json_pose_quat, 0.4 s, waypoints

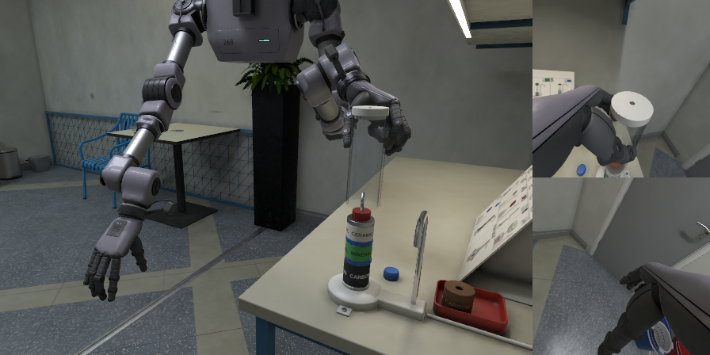R 618 -82 786, 0 0 -100, 100 0 0, 96, tips 15 -12 123, 26 105 124, 5 106 125, -16 106 122, -40 102 103. L 548 413 1118, 68 -12 -72, -17 -99 0, 53, tips 15 -13 124, 24 -81 125, 5 -81 125, -12 -43 56, -28 -40 51. Base. Camera 1162 443 1226, -91 -32 -28, -33 94 0
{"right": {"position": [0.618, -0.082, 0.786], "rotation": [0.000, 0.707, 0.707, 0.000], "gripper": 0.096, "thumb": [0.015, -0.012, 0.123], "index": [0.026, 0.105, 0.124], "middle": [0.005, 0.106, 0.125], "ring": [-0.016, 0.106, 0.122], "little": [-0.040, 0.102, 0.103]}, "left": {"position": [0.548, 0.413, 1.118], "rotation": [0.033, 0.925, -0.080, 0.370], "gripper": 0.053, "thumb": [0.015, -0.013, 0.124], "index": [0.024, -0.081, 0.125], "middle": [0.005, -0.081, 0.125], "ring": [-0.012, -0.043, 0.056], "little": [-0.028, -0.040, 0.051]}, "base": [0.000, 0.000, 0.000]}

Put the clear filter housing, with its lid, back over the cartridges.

{"left": {"position": [0.548, 0.413, 1.007], "rotation": [0.033, 0.924, -0.080, 0.371], "gripper": 0.038, "thumb": [0.017, -0.036, 0.120], "index": [0.023, -0.069, 0.124], "middle": [0.005, -0.068, 0.122], "ring": [-0.012, -0.042, 0.056], "little": [-0.027, -0.040, 0.051]}}
